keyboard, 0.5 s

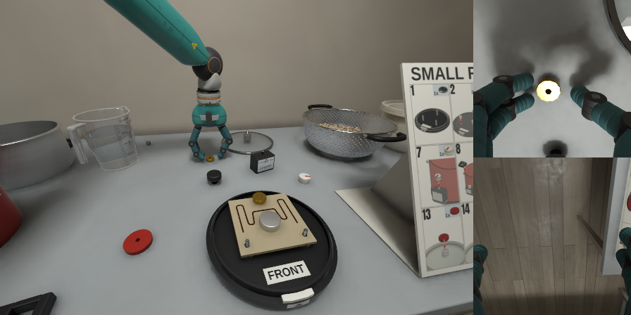R 498 -26 -41, 0 100 0, -16 0 99, 126, tips 0 -75 146, 12 74 147, -12 74 147. L -75 251 476, -3 100 -1, 100 3 9, 36, tips 0 27 145, 12 -26 147, -12 -26 146. Base. Head 36 29. Camera 273, 0 48 88, 100 0 0

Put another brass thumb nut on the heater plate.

L> f6 thumb 0 1 1
